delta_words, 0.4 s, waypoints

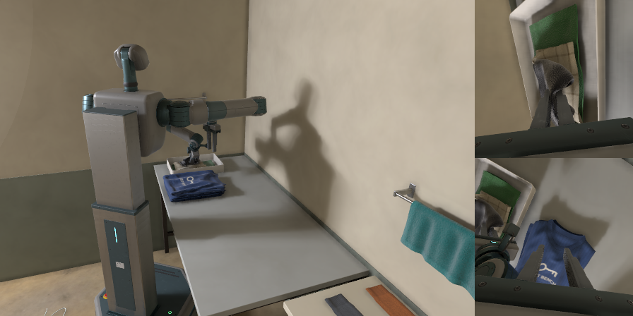R -148 653 1857, 0 100 1, 64 1 -77, 44. L -311 808 2049, -24 77 60, 28 64 -71, 12. Base. Camera 900, 1 36 93, 100 -2 0

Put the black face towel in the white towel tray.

R right 0 L right 4 down 24 near 10 tipnear 1 close 5 B500500500
